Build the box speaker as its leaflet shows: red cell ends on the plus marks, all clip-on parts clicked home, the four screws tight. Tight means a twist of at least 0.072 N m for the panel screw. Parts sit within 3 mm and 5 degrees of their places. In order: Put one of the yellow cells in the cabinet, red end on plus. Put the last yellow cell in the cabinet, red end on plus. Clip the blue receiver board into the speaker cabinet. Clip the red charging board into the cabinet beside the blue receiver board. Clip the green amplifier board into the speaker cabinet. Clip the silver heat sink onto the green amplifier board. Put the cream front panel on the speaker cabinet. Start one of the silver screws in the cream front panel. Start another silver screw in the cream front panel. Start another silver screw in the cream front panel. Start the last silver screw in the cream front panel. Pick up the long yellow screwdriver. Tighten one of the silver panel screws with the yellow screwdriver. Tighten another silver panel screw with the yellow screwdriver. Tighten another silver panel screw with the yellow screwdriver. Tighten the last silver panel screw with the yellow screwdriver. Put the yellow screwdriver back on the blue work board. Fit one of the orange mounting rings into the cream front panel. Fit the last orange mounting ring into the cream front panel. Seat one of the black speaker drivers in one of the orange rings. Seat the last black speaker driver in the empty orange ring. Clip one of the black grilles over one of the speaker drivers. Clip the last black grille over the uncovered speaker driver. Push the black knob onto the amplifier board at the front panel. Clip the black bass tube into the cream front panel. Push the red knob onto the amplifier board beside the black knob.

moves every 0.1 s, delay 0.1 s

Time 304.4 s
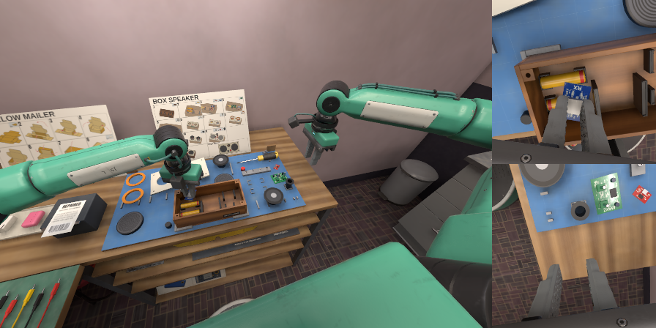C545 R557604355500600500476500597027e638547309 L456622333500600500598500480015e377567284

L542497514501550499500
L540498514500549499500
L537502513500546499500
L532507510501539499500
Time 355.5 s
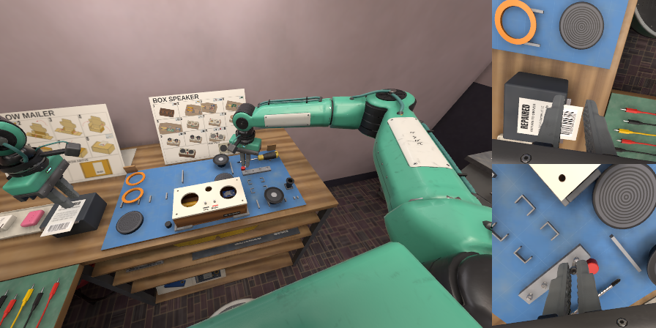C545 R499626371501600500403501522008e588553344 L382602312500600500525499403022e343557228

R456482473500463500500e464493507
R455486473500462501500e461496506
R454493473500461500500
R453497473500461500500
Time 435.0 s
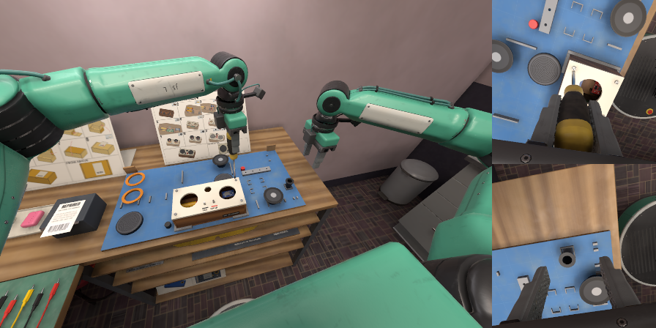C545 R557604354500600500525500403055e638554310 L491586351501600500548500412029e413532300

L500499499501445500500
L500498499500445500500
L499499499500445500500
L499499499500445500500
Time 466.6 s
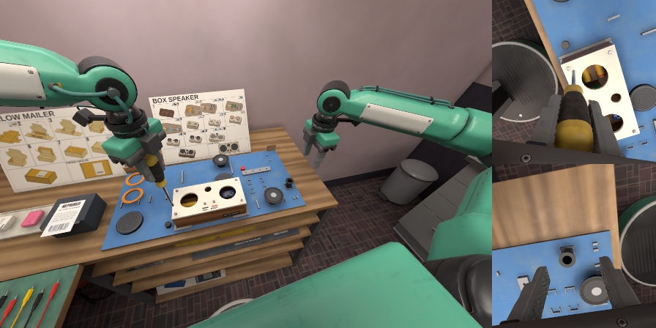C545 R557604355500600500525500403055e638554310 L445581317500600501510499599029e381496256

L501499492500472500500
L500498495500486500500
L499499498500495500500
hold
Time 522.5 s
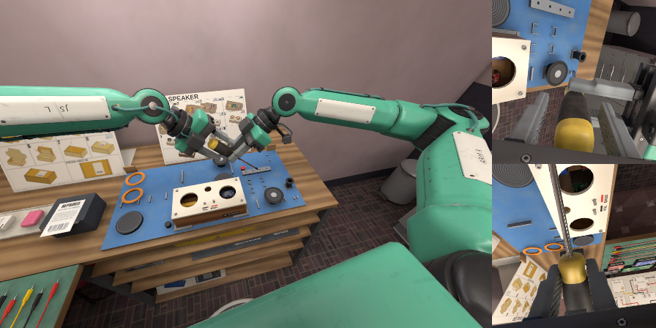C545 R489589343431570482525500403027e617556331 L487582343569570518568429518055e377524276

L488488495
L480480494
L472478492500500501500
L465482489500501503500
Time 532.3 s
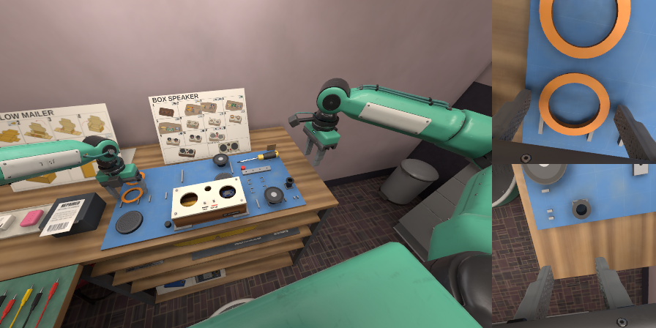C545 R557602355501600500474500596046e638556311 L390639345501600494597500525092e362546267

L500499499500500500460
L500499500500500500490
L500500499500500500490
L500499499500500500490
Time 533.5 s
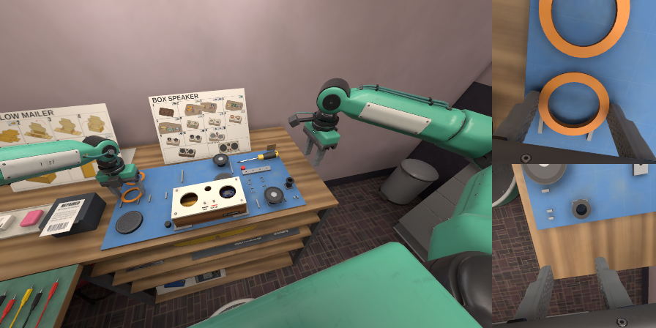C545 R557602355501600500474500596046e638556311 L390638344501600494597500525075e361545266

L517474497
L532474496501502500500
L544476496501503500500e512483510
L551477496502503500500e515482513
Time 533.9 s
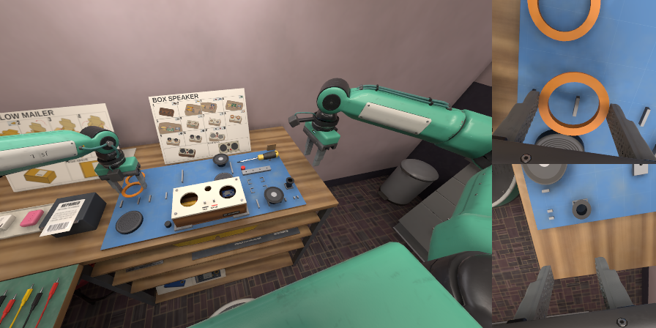C545 R557602355501600500474500596046e638556311 L398629344501600496597500523075e362540266

L553477496502503500500
L555481494502503500500
L555486494503504500500
L556491495503504500500
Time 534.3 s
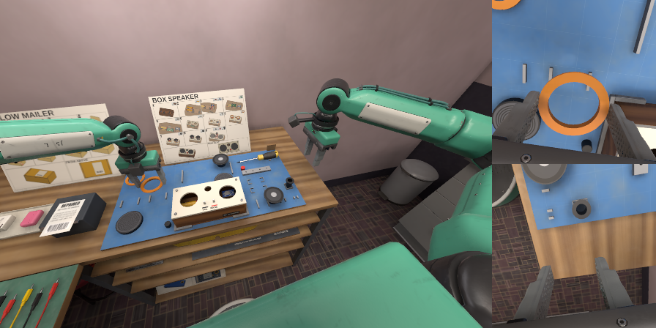C545 R557603355501600500474500596046e638556311 L420620342500600499598500519075e369533272

L558494495503503499500e528491523
L558496494502503500500
L557495494502503500500
L557495494503504500500
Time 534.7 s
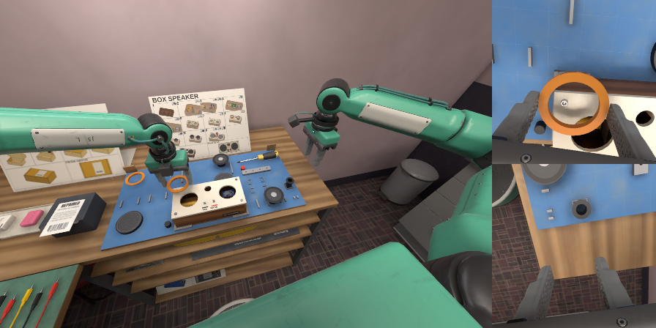C545 R557602355501600500474500596046e638556311 L448617340500600503599500513075e384528284

L556495494503504500500
L556495495503503500500
L553496496503503500500e539495519
L544501496502503500500
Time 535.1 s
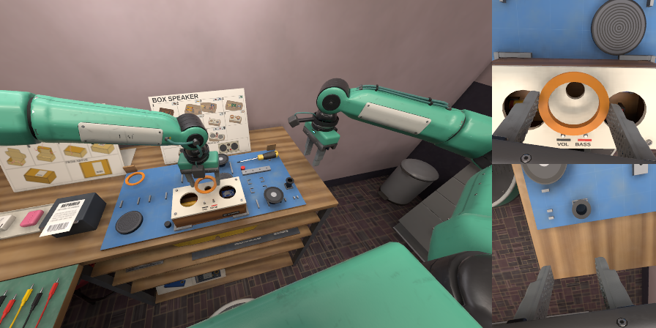C545 R557602355501600500474500596046e638556311 L470615339499600506600500509075e396526291

L534506496502502500500
L518510497501501499500
L506510498
L500506498
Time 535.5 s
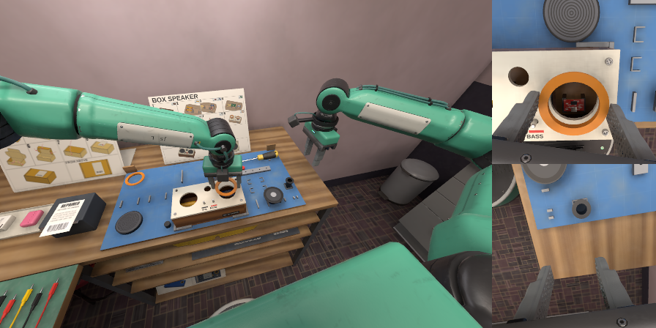C545 R557603355501600500474500596046e637556311 L484618338499600509600500506075e407527296

hold
L500499499
hold
L499500499
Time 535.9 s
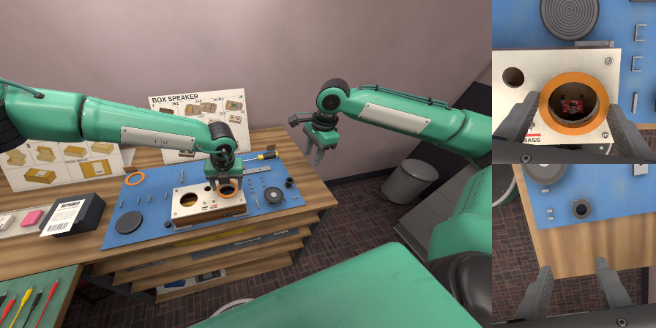C545 R557602355501600500474500596046e638556311 L485620338500600509600500506075e407528297

L498502499501500500500
L498504499502500499500
L499505499
L499505499
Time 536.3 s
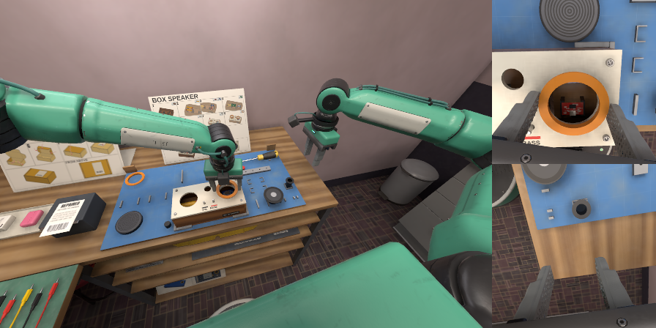C545 R557602355501600500474500596046e638556311 L484621338500599510600499505075e407528297

hold
L500501499
L500500497
hold
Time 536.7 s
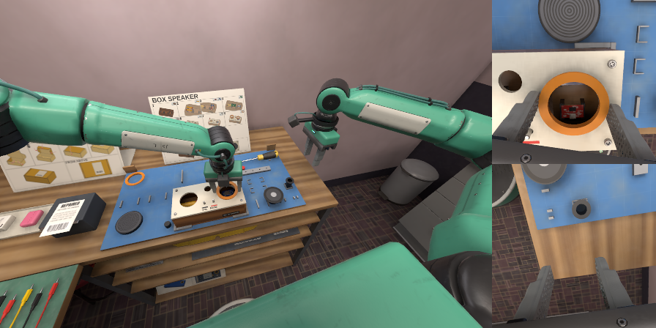C545 R557602355501600500474500596046e638556311 L485623338501599510600499506075e407529297

L499499497
L499499497499500500500
L499500498497500500500
L500500499495500500500
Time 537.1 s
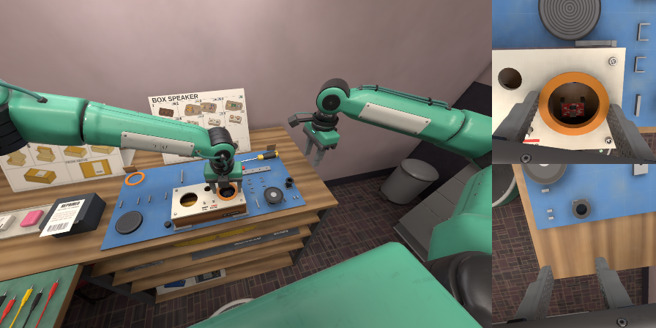C545 R557602355501600500474500596046e638556311 L484623337501600509600499506075e407530297

L500501499494500499500
L500501499495500499500
L499501500
L499501499
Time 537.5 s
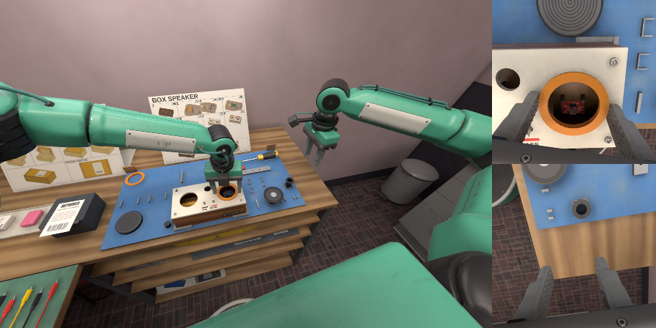C545 R557603355501600500474500596046e638556311 L485623337502600502600498506075e407532298

L499501499
hold
hold
L499500499
L499500499500500500511
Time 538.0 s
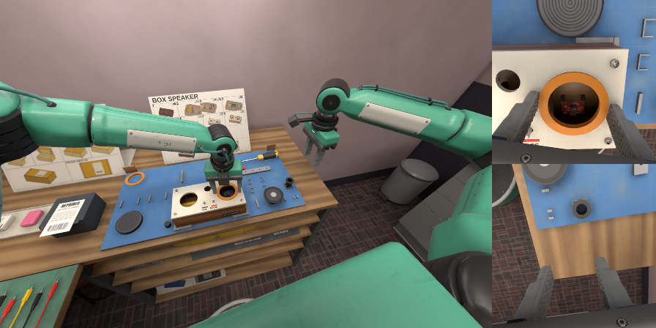C545 R557603355501600500474500596046e638556311 L484623338501600502600499506075e407532298

hold
hold
hold
L499498498
L500494498
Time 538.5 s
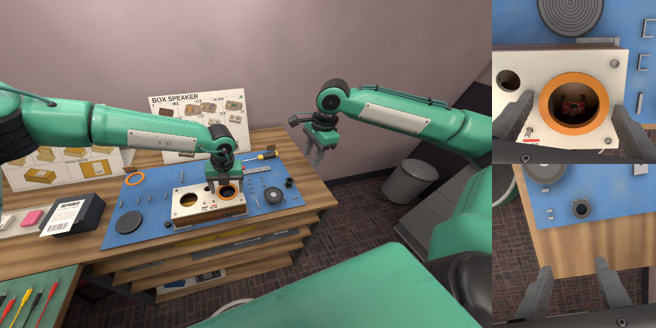C545 R557603355501600500474500596046e638556311 L484623338501600501600499506086e407532298

L499488499
L492482501
L482479504500500500506
L468486508500498500500
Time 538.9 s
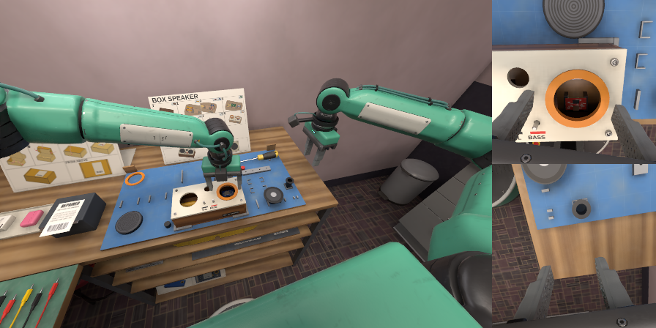C545 R557603355501600500474500596046e637556311 L482618338501600502600499506086e405530297

L455497512500497500500
L447503514500497500500e470504486
L445504514500497500500
L444503515500497501500
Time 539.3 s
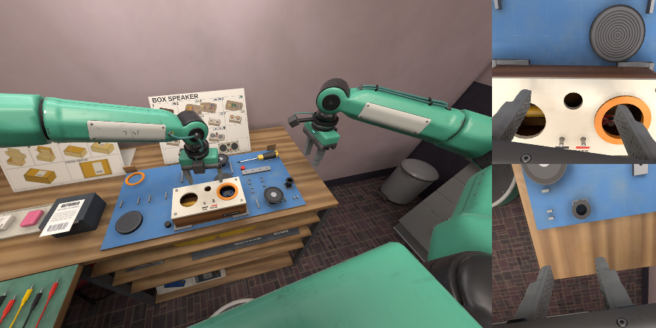C545 R557602355501600500474500596046e638556311 L460617344501600501599499510092e391530289

L445503515500497501500
L444504515500497500500
R499499499 L444504515500497500500
L445504514500497501500
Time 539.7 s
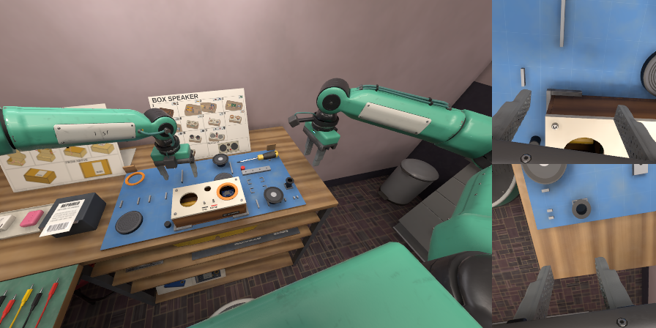C545 R557602355501600500474500596046e638556311 L439619350501600501599499514092e382533284

L445505514500497501500e485508490
L445507514500497500500
L445508515500497500500
L444509515500497501500
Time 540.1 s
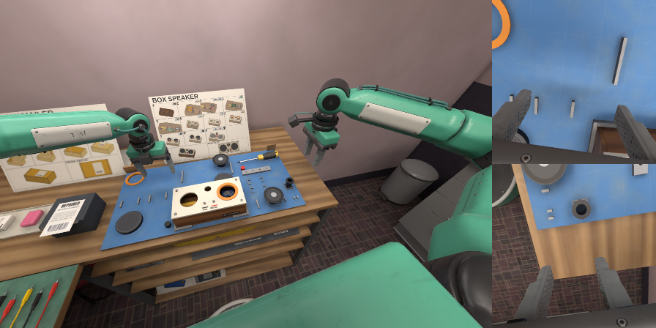C545 R557603355501600500474500596046e638556311 L416621357501600501598499518092e374537279

L445508515500497501500
L447508514500497501500
L451509513501497501500
L461512510501498500500
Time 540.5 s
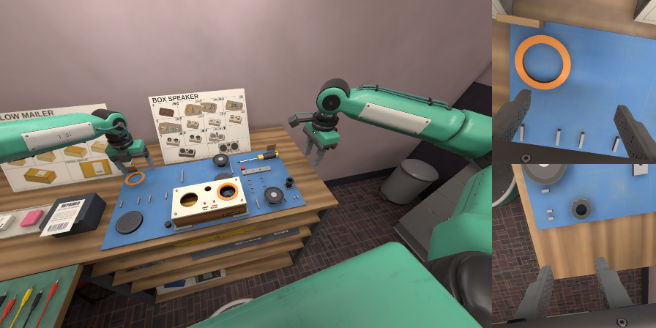C545 R557603355501600500474500596046e638556311 L393625363500600500597500523092e370543277

L472515507
L485515503500499501500
L495513500
L500506499
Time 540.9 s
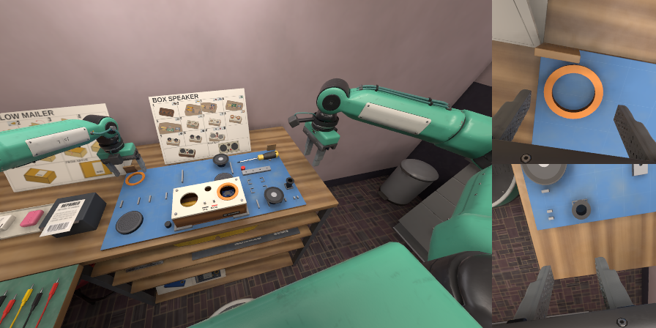C545 R557602355501600500474500596046e638556310 L383632366500600500597500525092e370549277

hold
L500499499
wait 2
L500502499
L500506499
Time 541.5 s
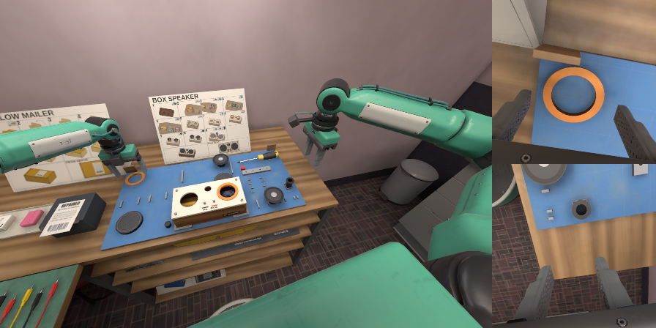C545 R557602355501600500474500596046e638556311 L383633366499600500597501525092e370550278

L500511498500500499500
L500514498e504507505
L499512499
L500507499
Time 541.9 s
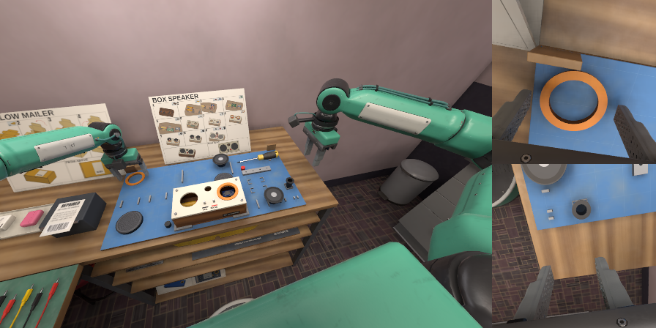C545 R557602355501600500474500596046e638556311 L383638366500600500597500525092e371552278

L500503499
hold
hold
L500499498501500500460
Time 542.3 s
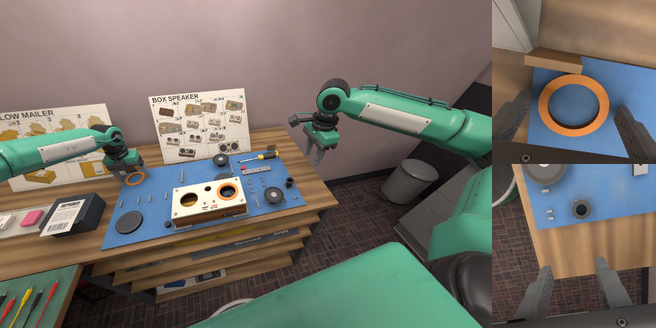C545 R557602355501600500474500596046e638556311 L383640366500600500597500525092e371553279

L500499498501500500460
L500499499500500500460
L500499499500500500490
L500499499500500500490
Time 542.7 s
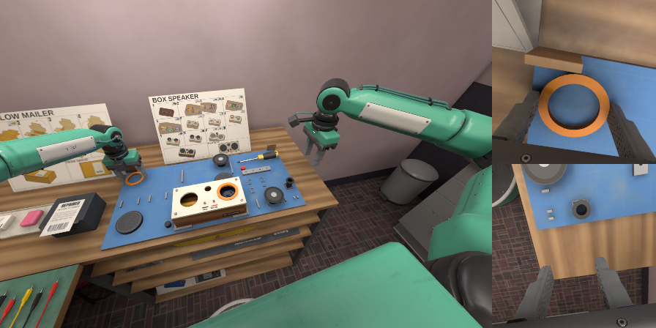C545 R557602355501600500474500596046e638556311 L383640366500600501597500525075e371553279

L499499499500500500490
hold
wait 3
L500493498
L500486498
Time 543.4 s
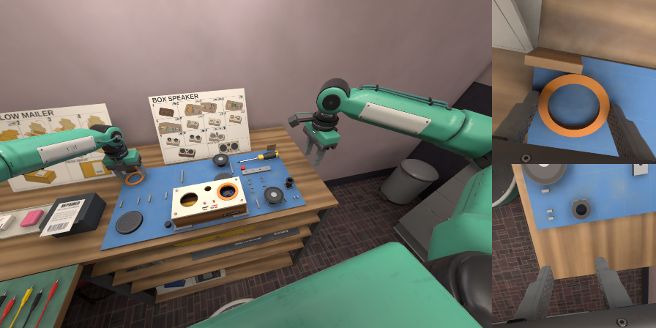C545 R557602355501600500474500596046e638556311 L383640366500600500597500525075e371552278

L500475499
L503468498
L514469491500501500500
L528476484501502500500
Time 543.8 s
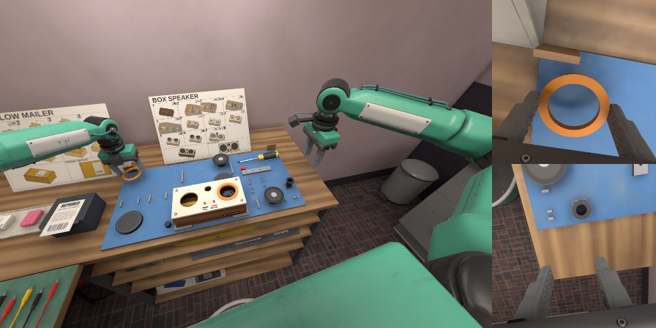C545 R557602355501600500474500596046e638556310 L384629366500600501597500524075e369546276

L540484477501503500500
L547488474502504500500
L551490472502504499500
L552490472501504499500e503484498
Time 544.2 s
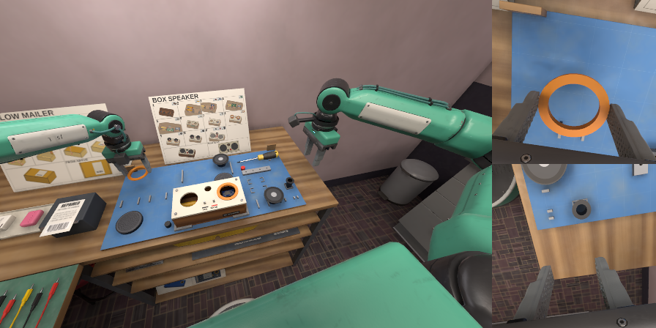C545 R557602355501600500474500596046e638556311 L399623358500600503598500520075e367540273

L552490472501504500500
L552490472502505500500
L552491472502505500500
L552491472502504500500
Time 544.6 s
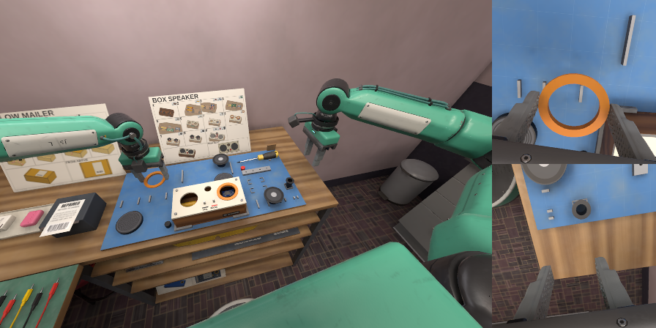C545 R557603355501600500474500596046e638556311 L424619345500600506599499513075e370532273

L551492472502504500500
L549493473501504500500e518487512
L542498477501503500500e518490513
L532503482501503499500e516496512
